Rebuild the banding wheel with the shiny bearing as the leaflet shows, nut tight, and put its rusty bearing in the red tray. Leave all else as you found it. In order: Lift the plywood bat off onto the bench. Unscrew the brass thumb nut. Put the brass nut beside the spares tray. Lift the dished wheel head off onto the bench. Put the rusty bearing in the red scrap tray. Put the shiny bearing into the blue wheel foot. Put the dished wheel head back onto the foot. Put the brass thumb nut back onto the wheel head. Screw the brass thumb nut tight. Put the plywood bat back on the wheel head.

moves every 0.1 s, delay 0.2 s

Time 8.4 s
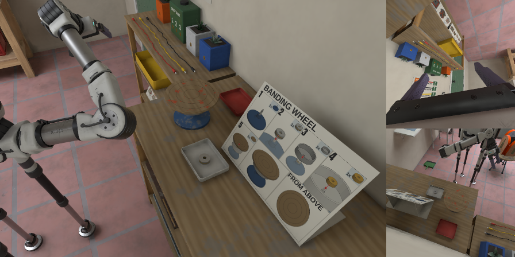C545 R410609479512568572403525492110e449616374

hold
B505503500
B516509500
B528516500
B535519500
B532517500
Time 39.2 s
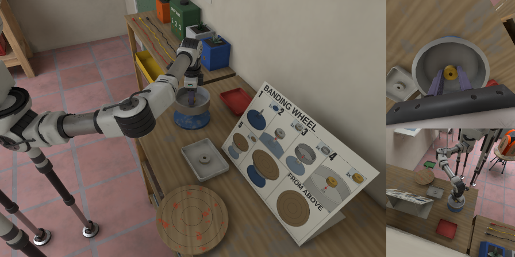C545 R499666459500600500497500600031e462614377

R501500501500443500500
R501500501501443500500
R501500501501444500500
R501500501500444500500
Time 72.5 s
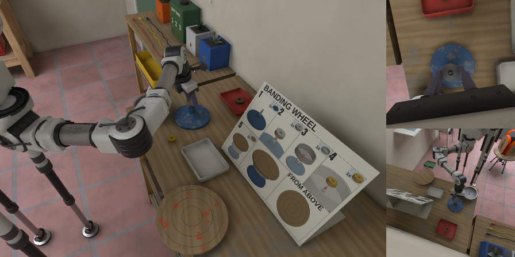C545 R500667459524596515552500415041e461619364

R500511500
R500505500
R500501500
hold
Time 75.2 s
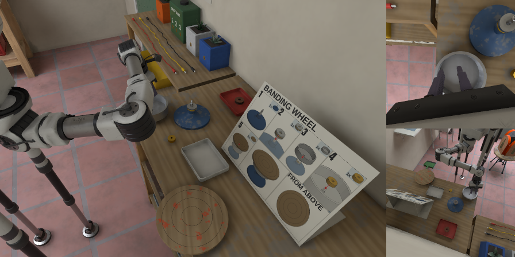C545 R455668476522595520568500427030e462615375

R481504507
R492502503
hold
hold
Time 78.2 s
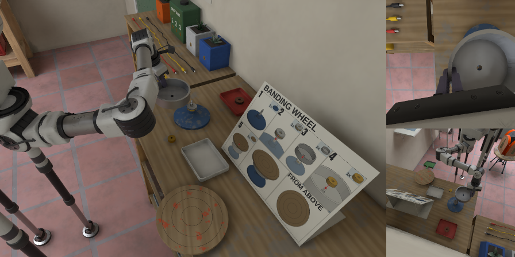C545 R470659477523595519561501420007e462613376

R534492497499505499500
R522500497499505499500
R511502498499504499500
hold
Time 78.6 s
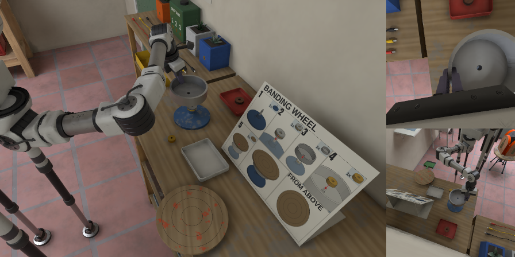C545 R489654475524595517554501416007e462611377

hold
hold
R500498500499500498500
R500498500498500498500
R501501500496500498500
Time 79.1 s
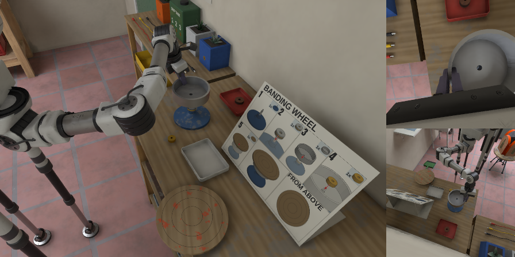C545 R491654475525595516552501414007e462612377

R502503501495500498500
R502503501496500498500
R500504499
R499508499
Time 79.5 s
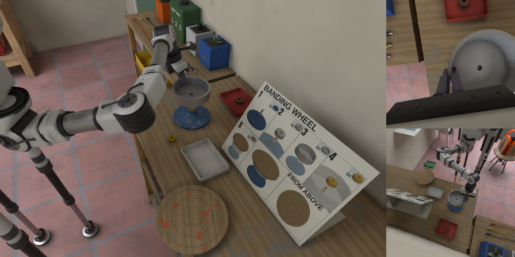C545 R492655475527595513552497415007e462611379

R500513499
R500515500
R500515499
R499512499
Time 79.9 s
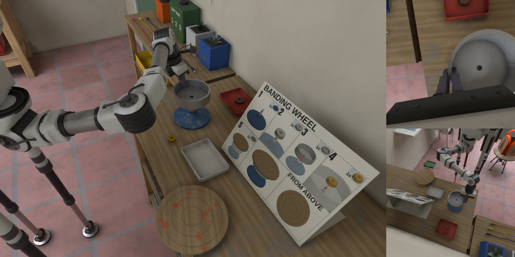C545 R492660475528595512552495415007e462612379

R500509500
R500504500
hold
hold
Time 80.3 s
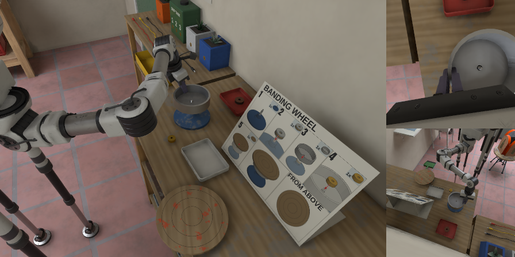C545 R492666475528595512552495414007e463615379

R500500500500499500517
hold
R500499500
hold
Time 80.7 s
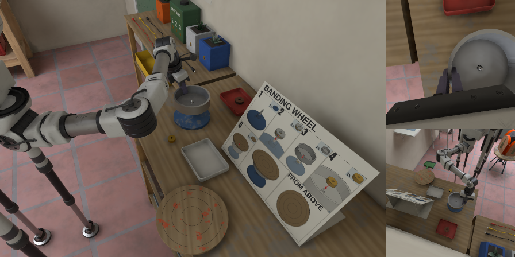C545 R492666475527595512552496415007e463616379

hold
hold
R500498499
R500487500
R500475499
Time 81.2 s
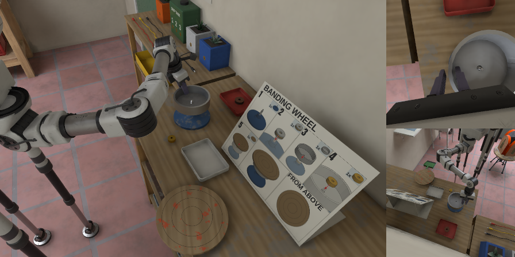C545 R492666475528595512552495415024e463615379

R498465496499497502500
R497462490497493503500e496486496
R493475474496490505500e497494482
R490493459496489506510
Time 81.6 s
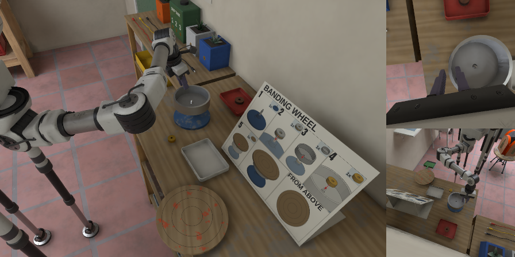C545 R491657475527596512554495416024e462611379

R489507451496490506500
R488514450496490505500
R488516450496490505500
R488517450496490505512
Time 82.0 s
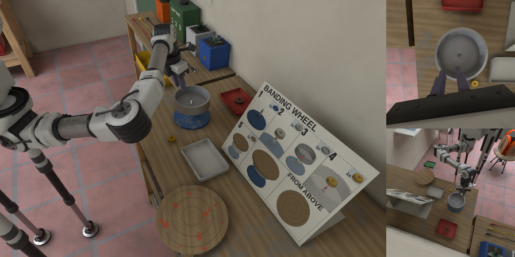C545 R488651459518598510566495425028e460610366

R488520452496490505500
R489525455496490506500
R491533462495489506500
R492538471495489506500
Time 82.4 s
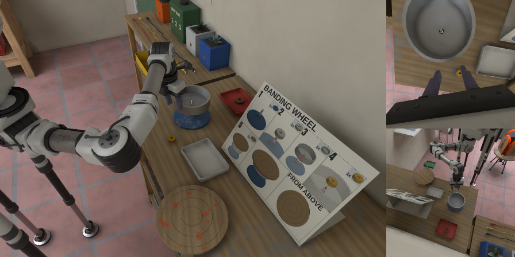C545 R483659438511599506577496436046e455616348

R494535483496491505500
R497527492498493504500
R499516498499496502500
hold
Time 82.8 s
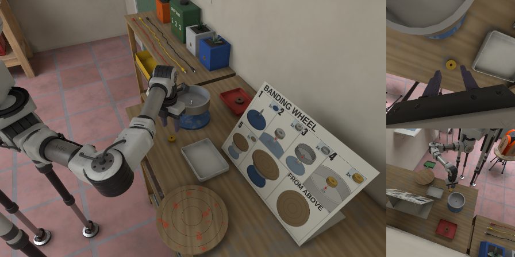C545 R480673425502600501586499449046e452624339

R500500500
hold
hold
hold
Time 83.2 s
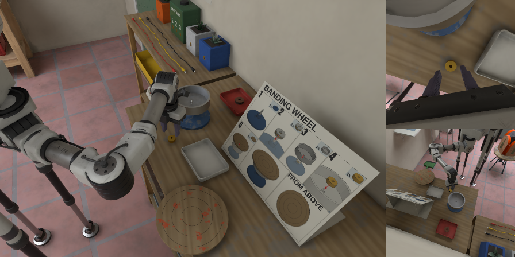C545 R479677425500600500588500452046e452626339

R500510500500500500495
R500520500
R500524500
R501521500500500500505
R500513500
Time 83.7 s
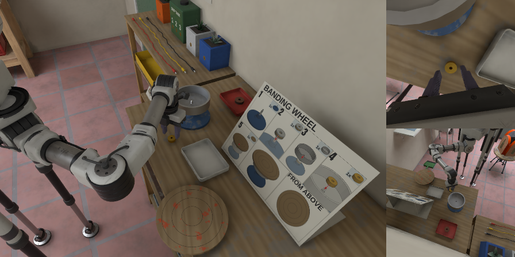C545 R479682425500600500588500452046e452628338

hold
hold
R500499500500500500460
hold
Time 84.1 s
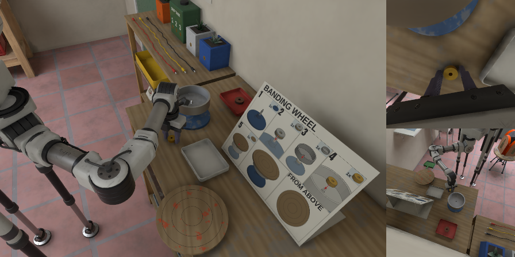C545 R479687425500600500588500452041e452631338

hold
hold
hold
hold
hold
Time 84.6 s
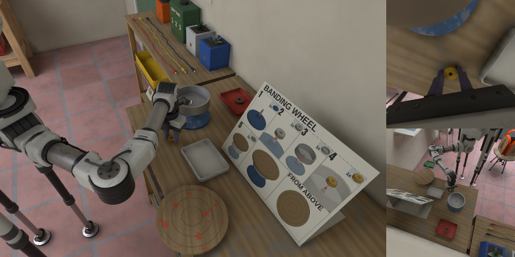C545 R479687425500600500588500452031e452630338

hold
R500489500500501500500
R500477500500503500500
R500469500500509500500
R500465500500515500500e500485502
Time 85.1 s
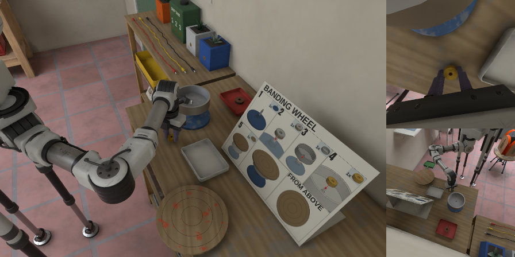C545 R479684425500600500587500451031e452630338

R501463500500518500500
R501463501500519500500
R502465504499519500500
R504468507499519500500
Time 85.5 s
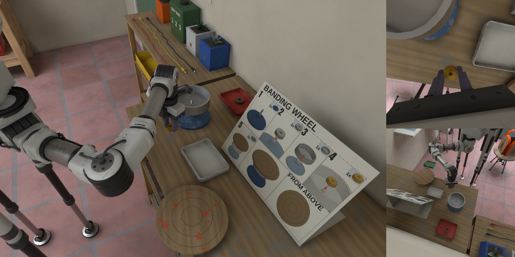C545 R480669424500600500574500433031e452623339

R506473511500519500500
R508477514500519500500
R511482518500519500500
R513486522500519499500
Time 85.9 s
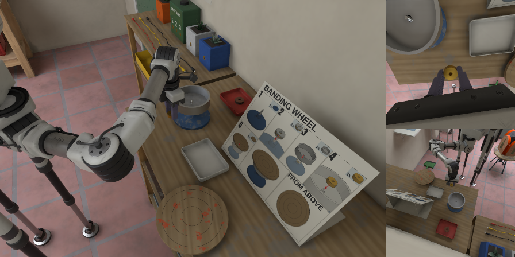C545 R481656428500600500552500415031e453614343

R515490527500519499500
R517493530500519499500
R519497534500519500500
R521499536500519500500
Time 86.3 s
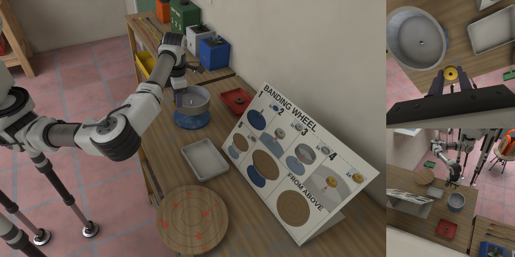C545 R487650438500600500526500403031e456608353

R520502534500519499500
R517506530500519499500
R513511523500519499500
R510514516501518499500
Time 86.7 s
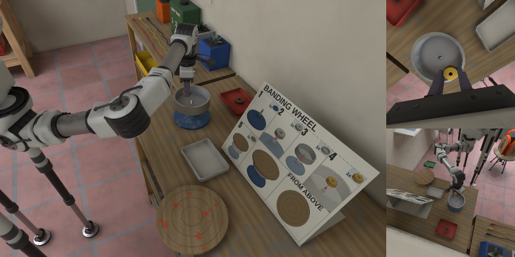C545 R496651453499600499497499400031e460607370

R506514509501515499500
R502512504500511499500
R500508501500506500500
hold
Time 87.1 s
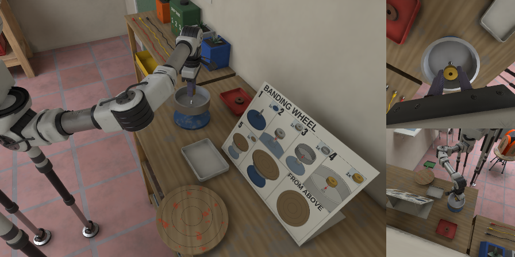C545 R499656459500600500472500404031e461608378

hold
hold
R500509500
R500517500
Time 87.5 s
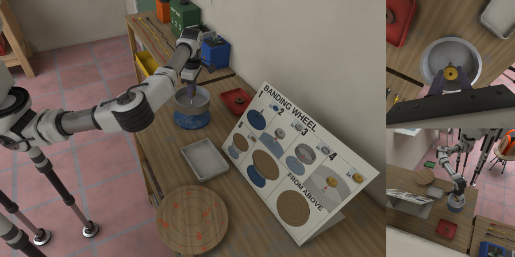C545 R499658459500600500469500405031e461609378

R500516499
R500510499
R500508500
R500507500
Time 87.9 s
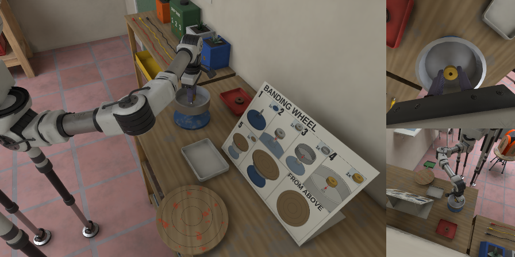C545 R499663459500600500469500405031e462612377

R500504500
hold
hold
R500500500500523499500
R500500500500546499500
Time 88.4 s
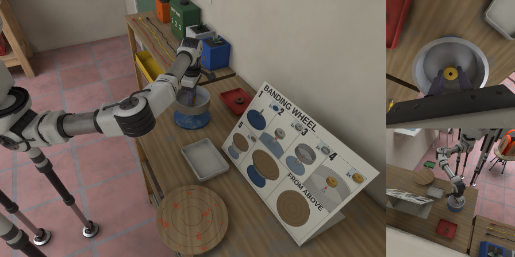C545 R499666459500600500469500405031e462613377

R500500500500555500500
R500500501500555500500
R500500501500555499500
R500500501500555499500
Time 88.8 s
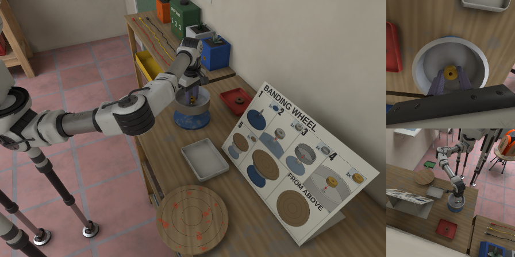C545 R499666459500600500425500434031e462611377

R500500500500556499500
R501500500500556499500
R501500500500555499500
R501500500499555499500
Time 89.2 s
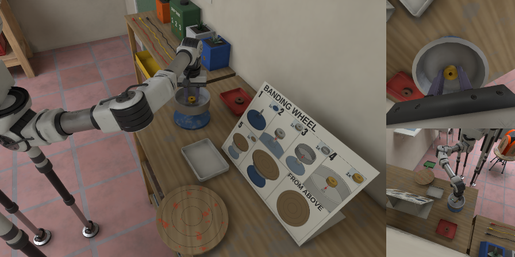C545 R499666459500600500401500511031e461608377

R501500500499555499500
R501500500499556499500
R501500500500556499500
R501500500499555499500e499498501
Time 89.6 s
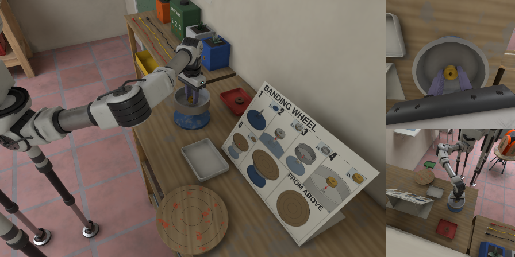C545 R499666459500600500440500580031e460604378

R501500500499555499500
R501500500500555500500
R501500500500556500500e501502501
R501500500499556499500e502505500
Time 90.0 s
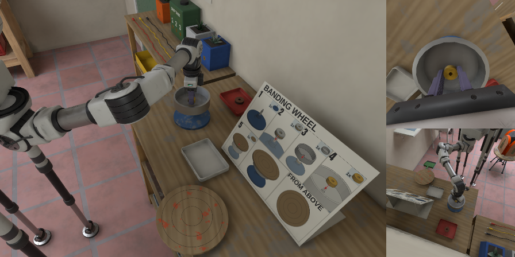C545 R499666459500600500519500598031e459602378

R501500500499555500500
R501500500500555500500
R501500500500556500500
R501500500499552500515
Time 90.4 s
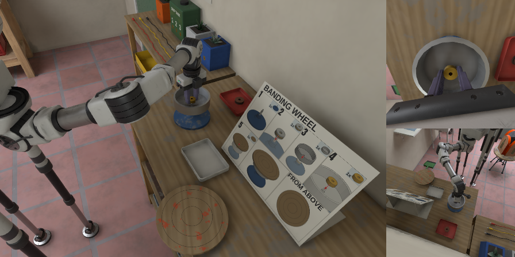C545 R499666459500600500585500552031e459602378

R501500500499532500508
R501500500500512500500
hold
hold
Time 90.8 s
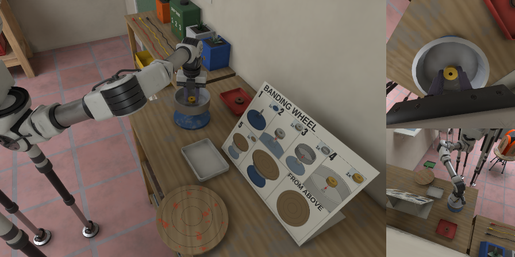C545 R499666459500600500599500486031e458598380

hold
hold
hold
R500500500500477500500
R499500500500453500500
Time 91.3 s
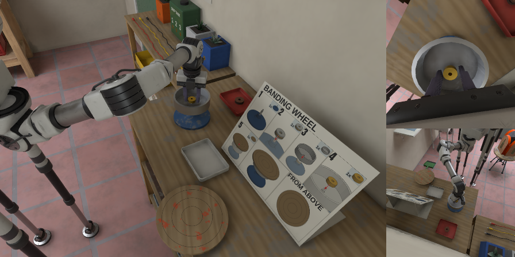C545 R499666459500600500599500484039e458598380

R499501500500444500500
R500500500500444500500
R500500500500444501500
R500500500500444501500
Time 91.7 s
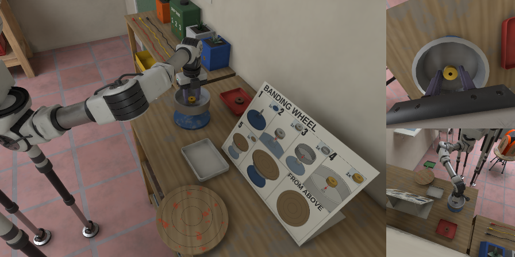C545 R499666459500600500588500548039e459601379

R500501500500444500500
R500500500500444500500
R500500500501444500500
R500500500500445500500
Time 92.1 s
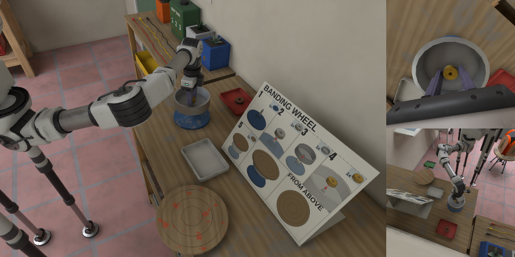C545 R499666459500600500524500597039e460605378

R500500500500445500500
R500500501500444501500
R500500500500444501500
R500500500500444500500
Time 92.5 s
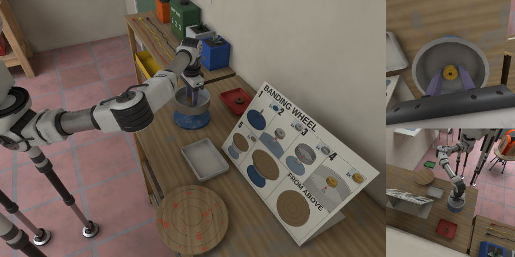C545 R499666459500600500444500583039e461609377

R500500500501444500500
R500500500500444500500
R500501500500444501500
R500500500500444501500
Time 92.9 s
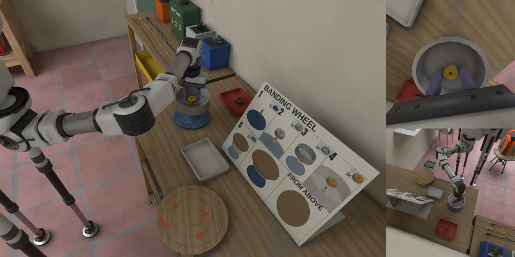C545 R499666459500600500401500514039e462612377

R500500500500444500500
R500500500500444500500
R500500500500444501500
R500500500500444501500
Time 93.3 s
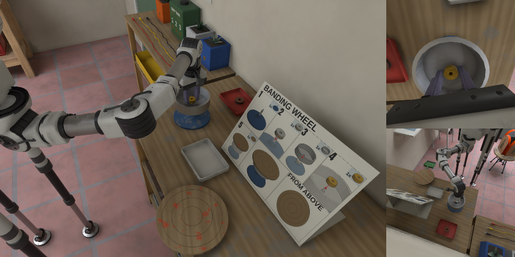C545 R499666459500600500423500436039e463615377

R500500500500444500500
R500500500500444500500
R500500500500444501500
R500500501500444501500
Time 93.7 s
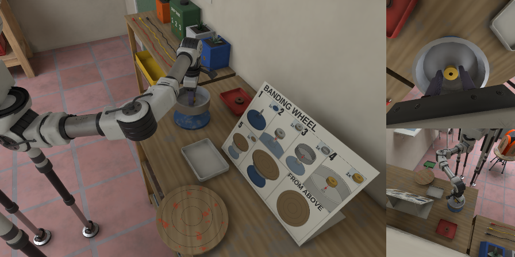C545 R499666459500600500497500400039e463617377

R500500501500444500500
R500500500500448500500
R500500499500468500500
R500500500500488500500
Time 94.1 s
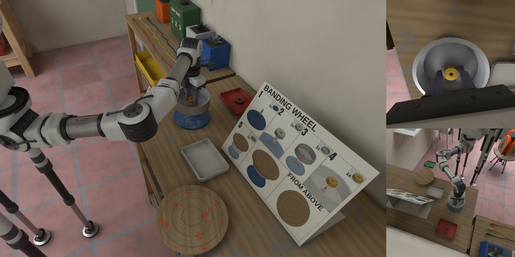C545 R499666459500600500572500430039e463619377

hold
R500500500500500500461
hold
hold
hold
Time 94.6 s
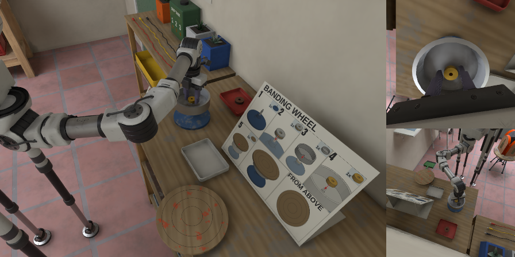C545 R499666459500600500584500446039e463619377

hold
hold
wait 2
R500500500500524500500
R500500500500547500500
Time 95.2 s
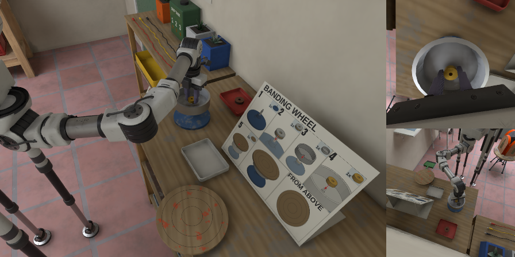C545 R499666459500600500584500445030e463619377

R500500500500555500500
R500500500500556500500
R500500500500556500500
R500500500500556499500e500499500
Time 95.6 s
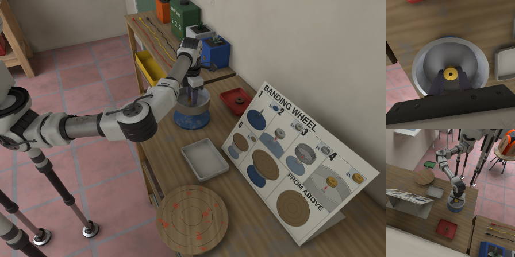C545 R499666459500600500533500406030e463618377

R500500500500556499500
R500500501500556500500
R500500501500556500500
R500500501499556499500
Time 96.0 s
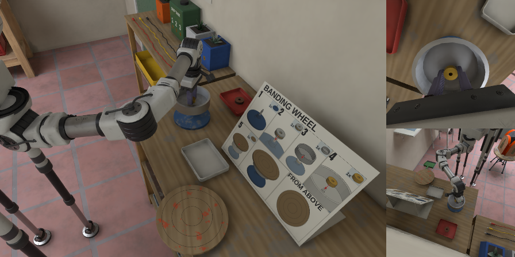C545 R499666459500600500452500412030e463617377

R500500501499556499500
R500500501500556500500
R500500501500556500500
R500500501500556499500
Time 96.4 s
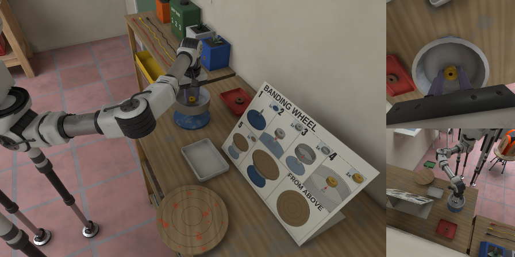C545 R499666459500600500403500477030e463614377

R500500501500556499500
R501500501500556499500
R501500501500556499500
R501500501499556499500
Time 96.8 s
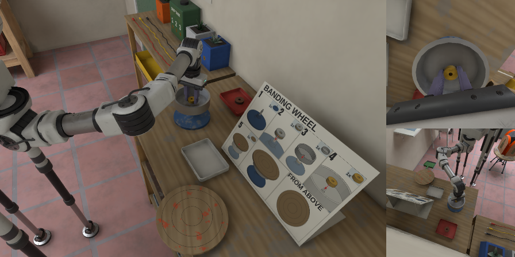C545 R499666459500600500418500557030e462612377

R501500501499556499500
R501500501499556499500
R501500500499556499500
R501500500499556499500
